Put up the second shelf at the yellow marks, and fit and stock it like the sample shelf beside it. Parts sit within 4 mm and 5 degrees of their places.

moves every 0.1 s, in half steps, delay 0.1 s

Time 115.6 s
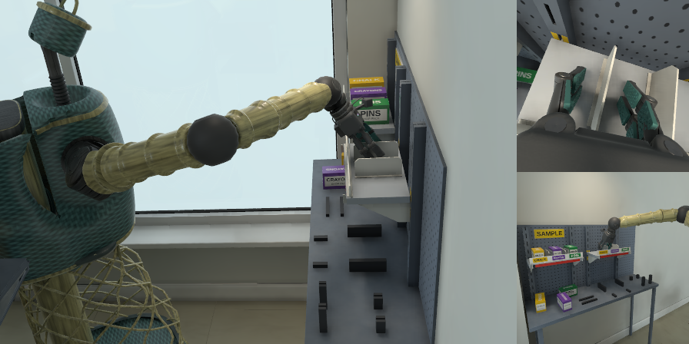C529 R565700637558581493489499401065e459640546

R492480502
R483458503
R473436505
R465432516
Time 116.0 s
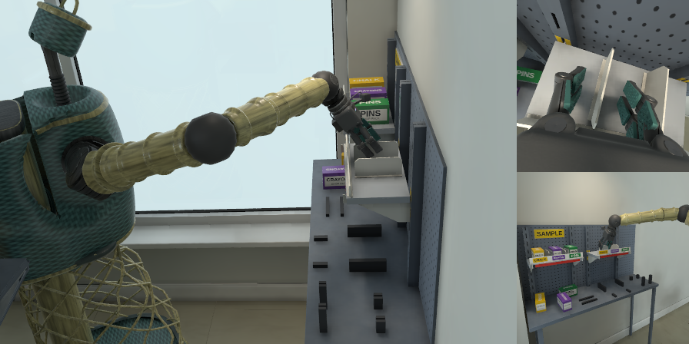C529 R562692637558581493490499401065e457637545

R457446530
R453476549499502498500
R447504567500502496500
R441524581500502496500
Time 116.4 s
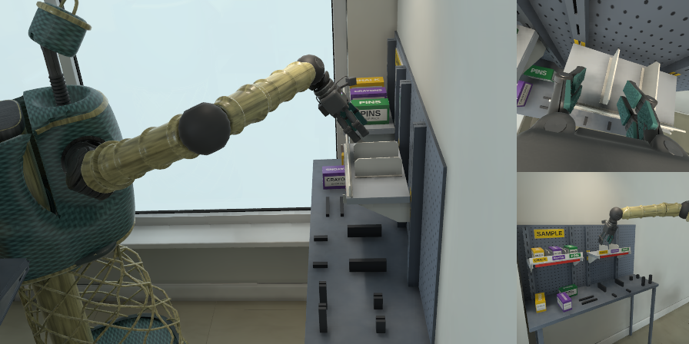C529 R552686647559580493489499401065e456631548

R440530587498502497500
R440530587498502497500
R439530585500500496500e523480558
R445534587500500496500e526484566
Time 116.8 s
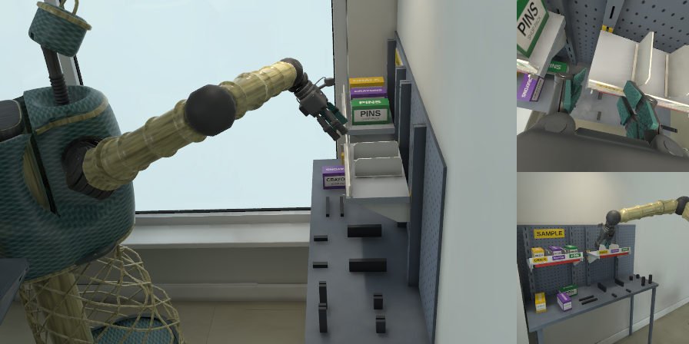C529 R539693665562578491487499401065e461626560

R456536587499502494500e527482577
R475544587498504489500
R497552588498504485500
R511558589497506483500
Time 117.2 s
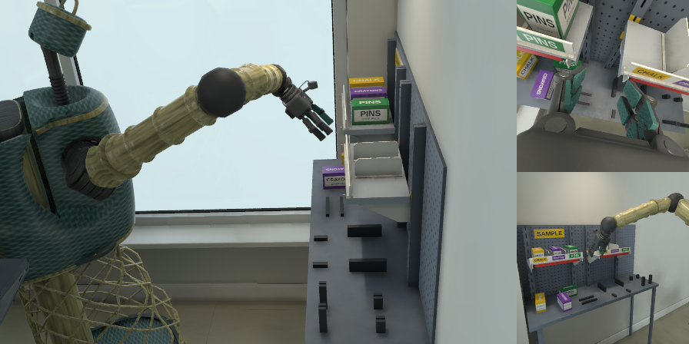C529 R533702684567573488485498401065e467622579

R517560588496506481500
R518560589496506481500
R520558588498506480500
R519556586498504480500
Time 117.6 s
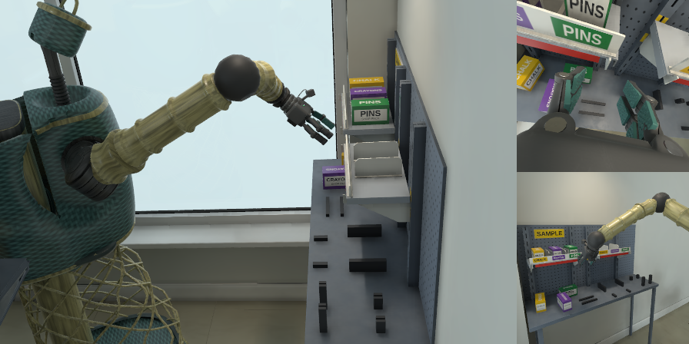C529 R537715703576563483479498402065e475625607

R519558586497504479500
R519558586497506479500
R520558588498506480500
R527556584497504483500
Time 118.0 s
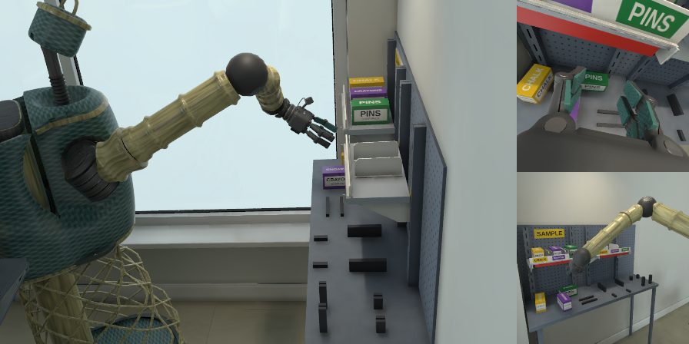C529 R541728722583551478475499403065e479634634

R534552577497502488500
R543548572498502492500
R552544567500500496500
R555544565
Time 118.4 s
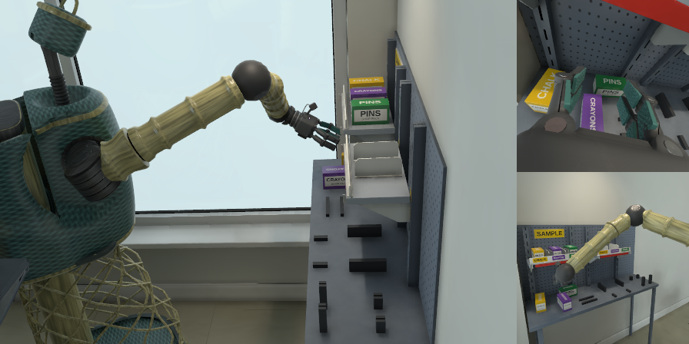C529 R550739738586545475473499404065e480648653

R556544562501498497500
R556542562
R558542566499500498500
R557542564
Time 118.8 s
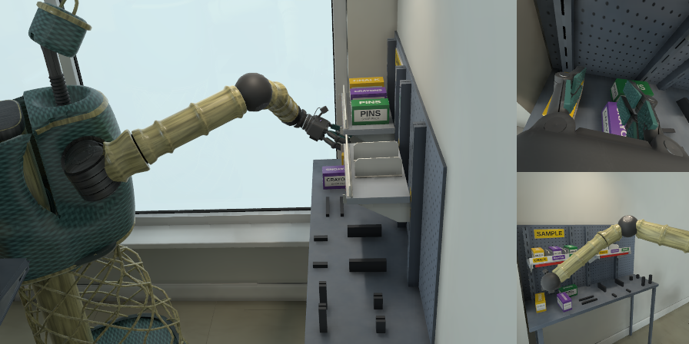C529 R562749752586545475472499404065e480663668

R553542562501498497500
R542532547
R530520531
R519508517
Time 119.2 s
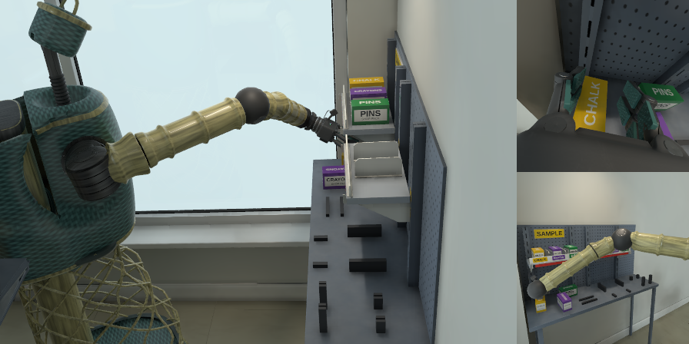C529 R570757763586544475472500404065e477677679

hold
hold
hold
hold
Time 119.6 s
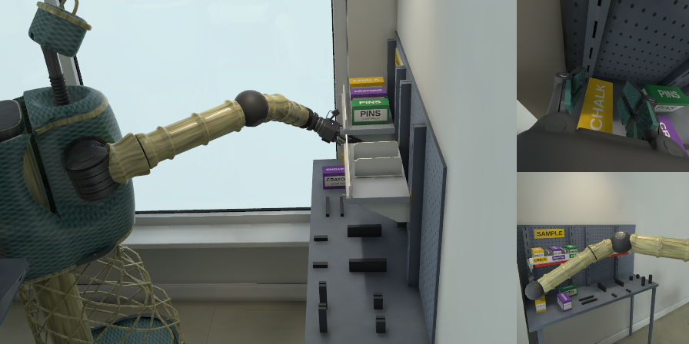C529 R571757764587544476473500404065e476678680

R502498499
hold
hold
R500500500500500500505
R502508499
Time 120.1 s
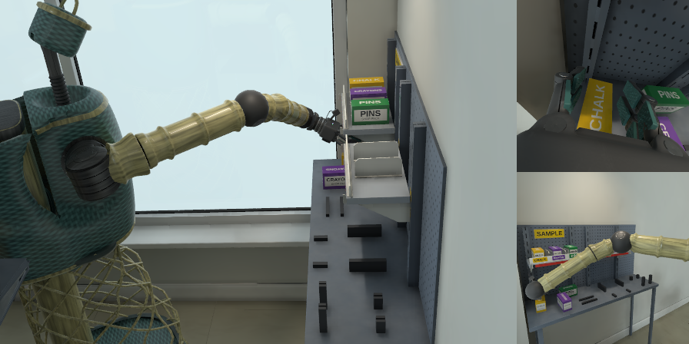C529 R572757764587544476473500404065e476678680

R502516499500498500500
R505530497500496500500
R507538496500494500500
R507536496
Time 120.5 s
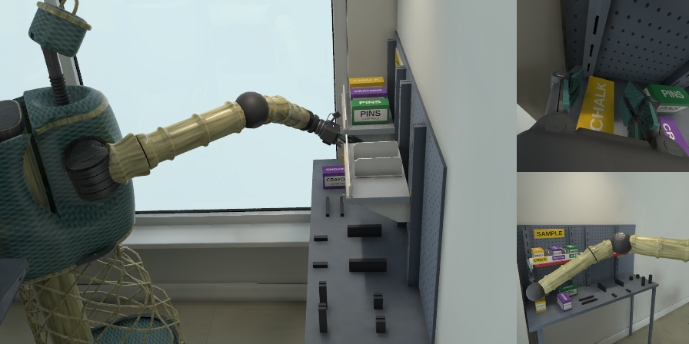C529 R572762763587544477475500403070e477681679

R505524497
R502510499500498500500
hold
hold
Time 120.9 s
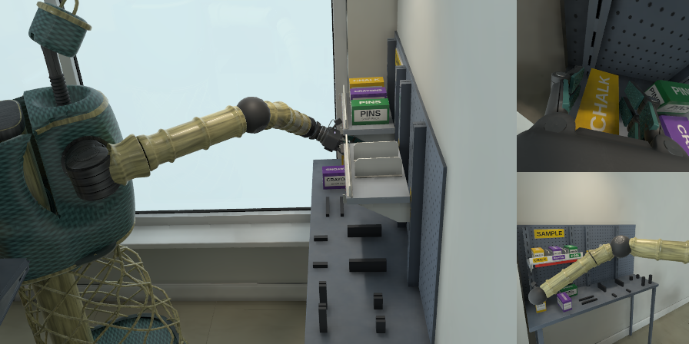C529 R573766763587544479477500403070e477683679

hold
R500498500499500498483
hold
R498500501500500500500
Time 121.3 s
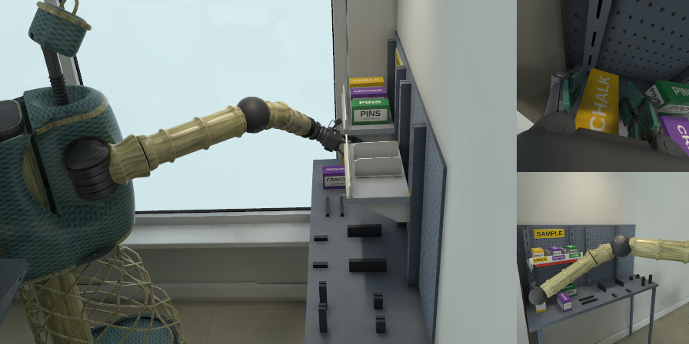C529 R573766763588543479477500403059e477683679

hold
R500500500
R500500500500500500497
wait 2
R497490499
R493478497
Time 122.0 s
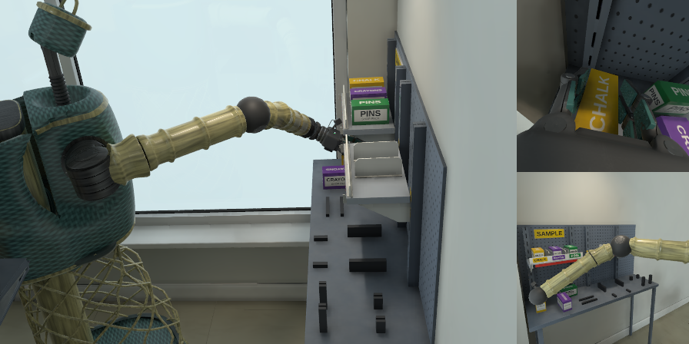C529 R573766763588543479477500403055e477683679

R481458488
R462444479
R443434467
R430432458500498500500
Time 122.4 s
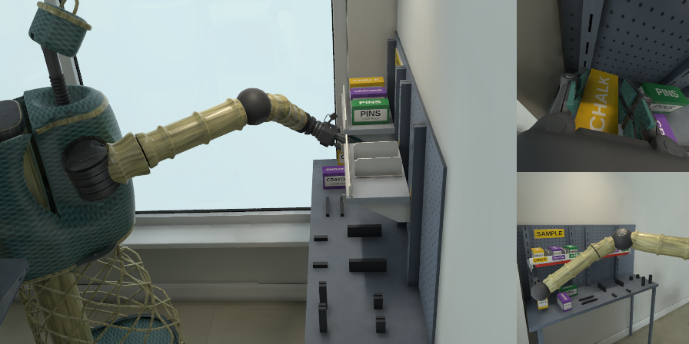C529 R566755758588543479477500403055e479670672

R424434455
R424432455
R425432456e492414451
R424432455501500502500
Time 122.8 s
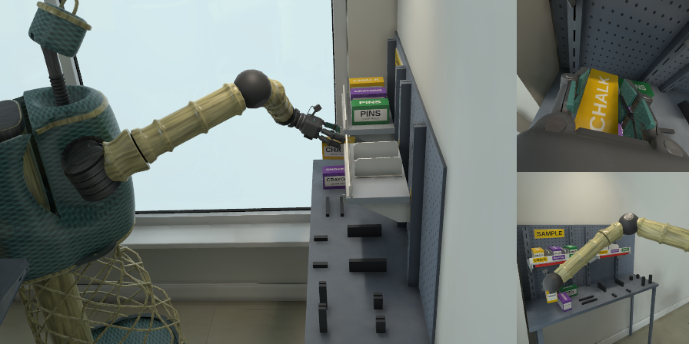C529 R550741749588543481479500402055e479651660

R426432453
R433430449498500501500
R449426446
R464420440500500500500
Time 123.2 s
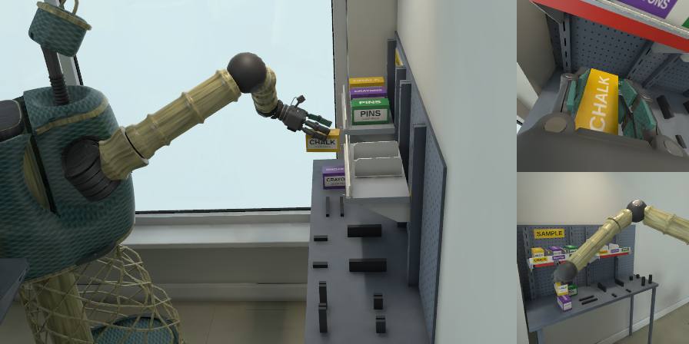C529 R536726738588543482480500402055e477635648

R477416434500498500500
R482414431
R485412432
R485412432500498500500
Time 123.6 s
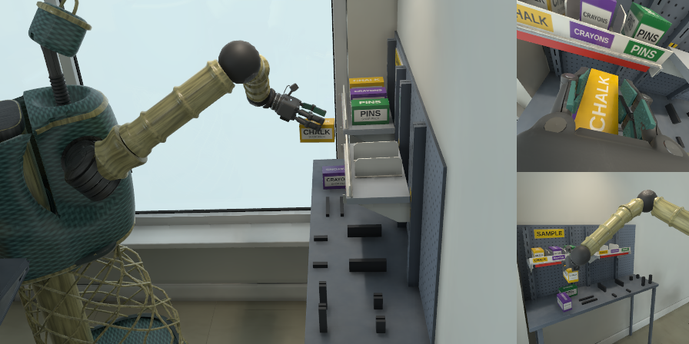C529 R532709724589543483481500402055e473622630

R484412430
R484414430500498500500
R485414432
R490416432498498501500
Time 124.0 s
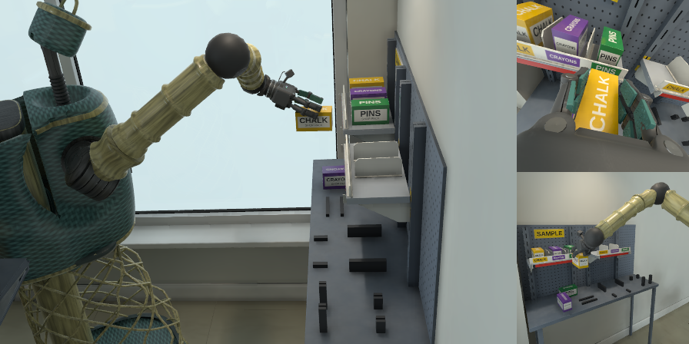C529 R529690709589543485484500401055e466612610

R504426428
R519440423500498500500
R541456420
R556466418
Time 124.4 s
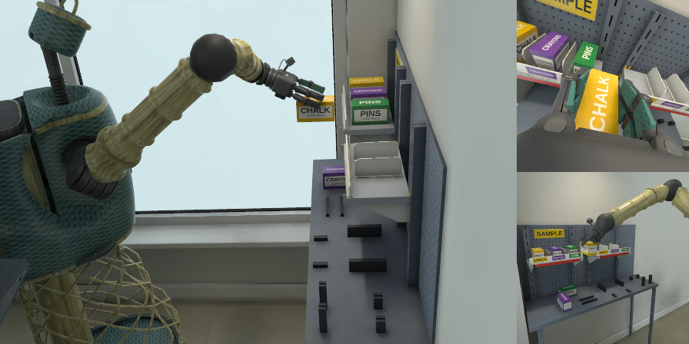C529 R532677693589544487486500401055e460609590

R562472416499498498500
R562474416
R562482416500498500500
R563492423500498500500
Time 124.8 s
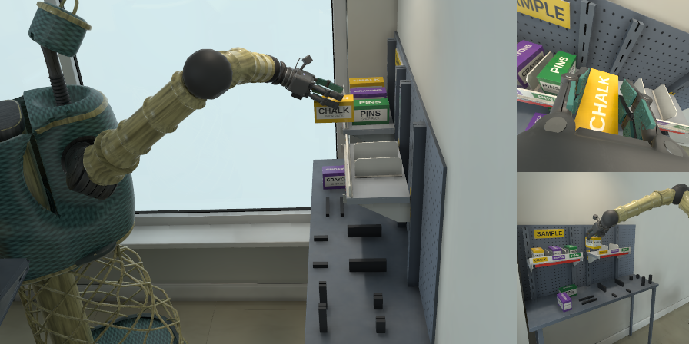C529 R546672674589543488487500401055e458613572

R565504426
R566510428
R563514430500498500500
R561516434
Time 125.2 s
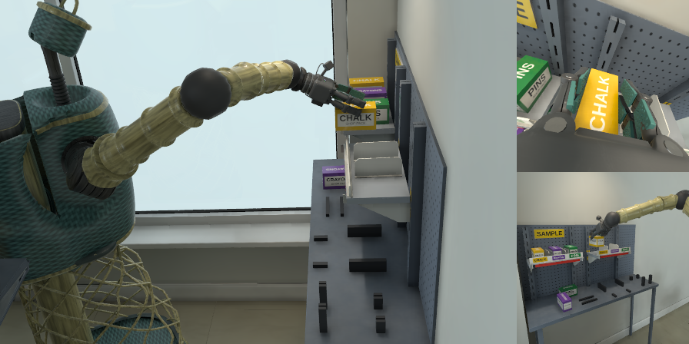C529 R561674659589544489488499401055e457620560

R545524450
R532534467
R515542486
R505546497
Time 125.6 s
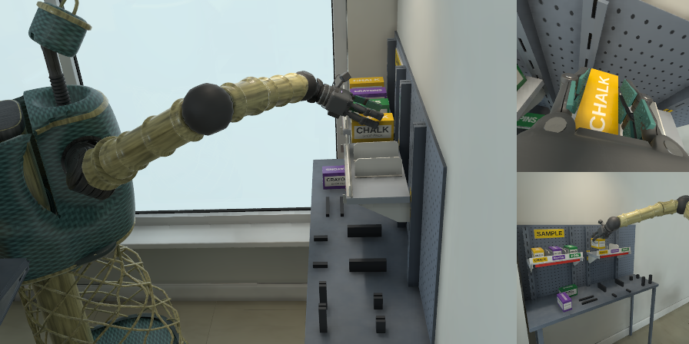C529 R569681650589544489488500401055e458626556

R501538502
R501522502
R498508501
hold
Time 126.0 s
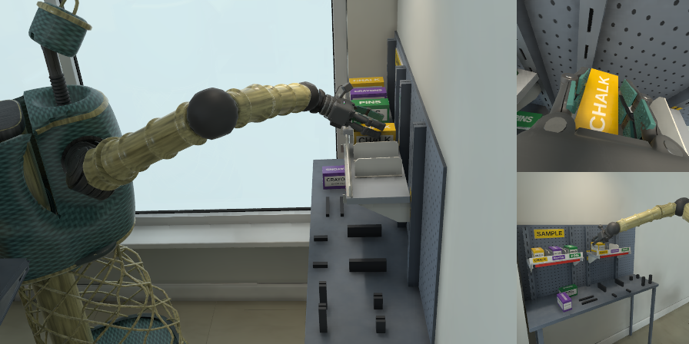C529 R569687650589543489488500401055e460628556

hold
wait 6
R499500503
R501504502499500498500
R501506502
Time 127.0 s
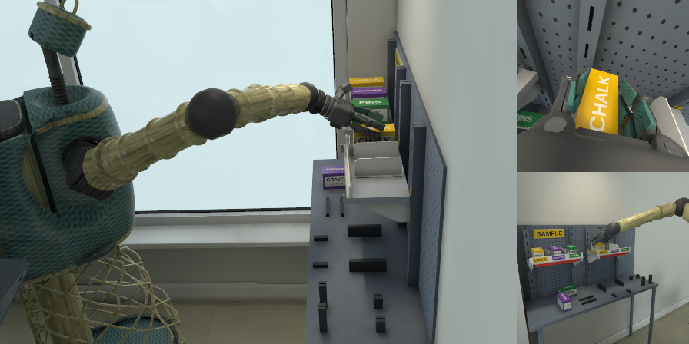C529 R569688650590543489488499401055e460628557

R500508500
R498508501
R498506501
R498506501
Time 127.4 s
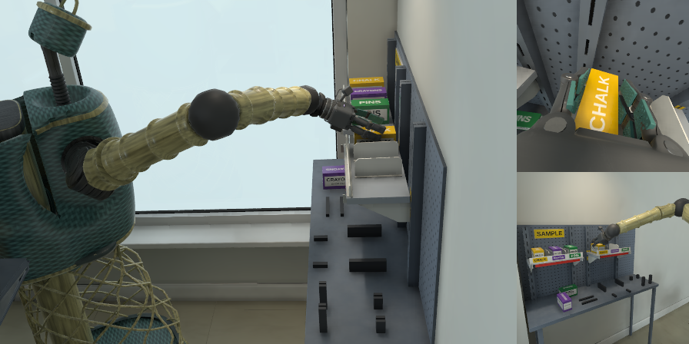C529 R570690650590543489488499401055e461629557

R498498501
hold
hold
hold
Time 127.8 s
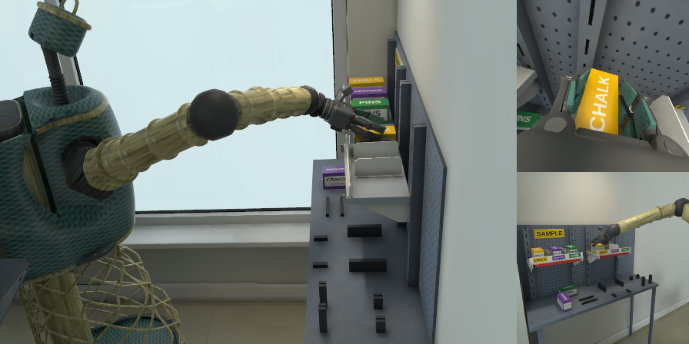C529 R569690650590543489488499401055e461629557

hold
hold
R498498501500500500510
hold
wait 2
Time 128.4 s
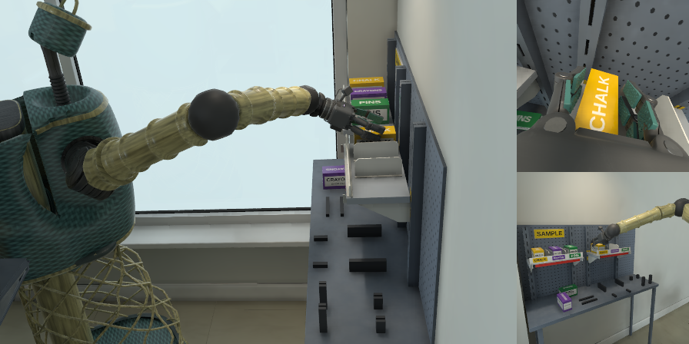C529 R569689650590543489488499401065e461629557

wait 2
R498494501
R495486503
R485472506
R472458512501500502500
R452450521501500506500
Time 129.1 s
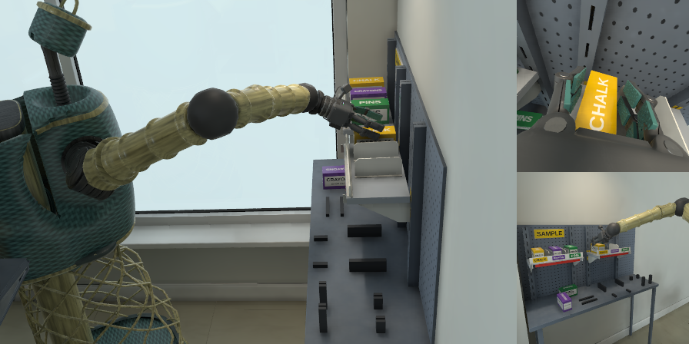C529 R567686651590543489488499401065e459627556

R433450535501500509500
R419456551500498512500
R413462557501498513500
R418476558501500513500
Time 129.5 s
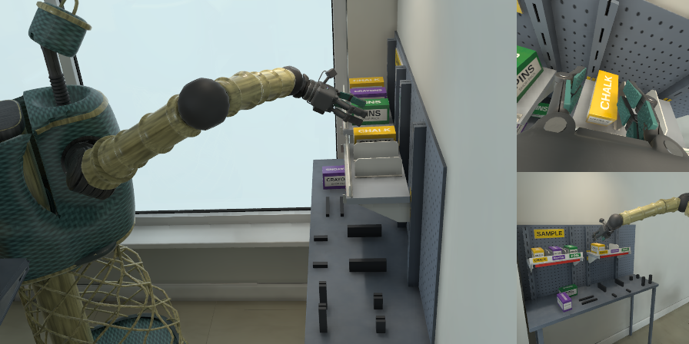C529 R553676659587549491489499401065e454619558

R434498561501500513500
R454530567501500513500
R476560573500500512500
R488580574500500512500
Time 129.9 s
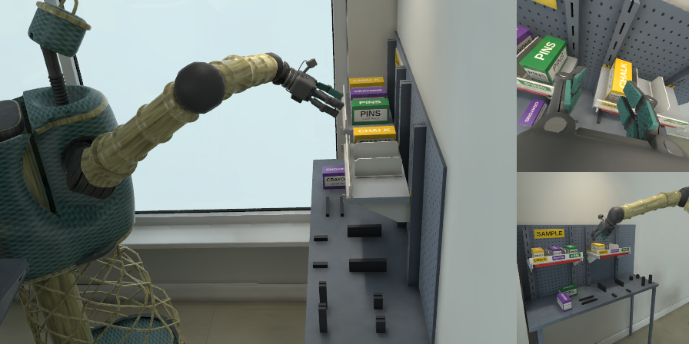C529 R540678672582557491490499401065e457614569

R494586576502498511500
R493584574502498511500
R490582573502498511500
R490582573502498511500
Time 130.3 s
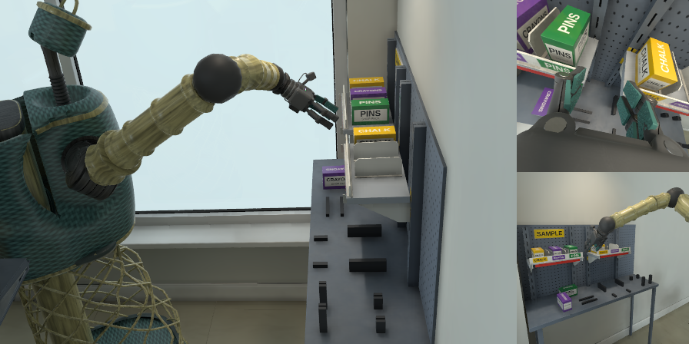C529 R538696688577563492490499401065e466618586

R490584573502498511500
R490584573502498511500
R491584575502498511500
R491582575502498511500
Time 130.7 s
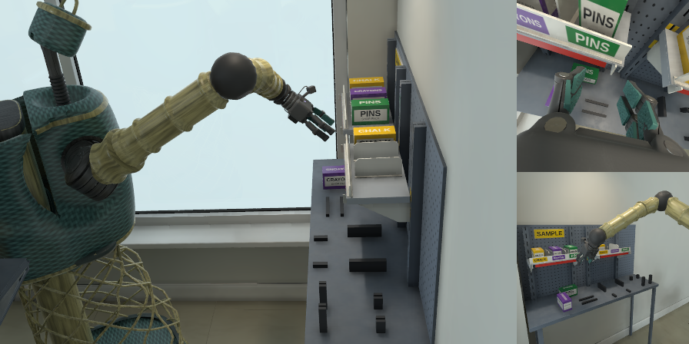C529 R536715704572569493491499400065e474625604

R490582573502498511500
R495582570502498511500
R504582565502498511500
R519578556502500511500
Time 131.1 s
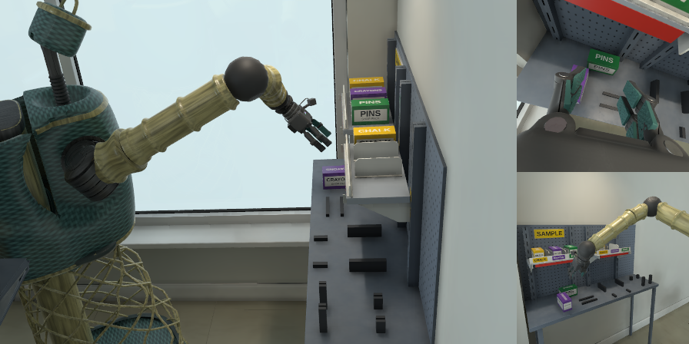C529 R535733720566575494492499400065e481635620

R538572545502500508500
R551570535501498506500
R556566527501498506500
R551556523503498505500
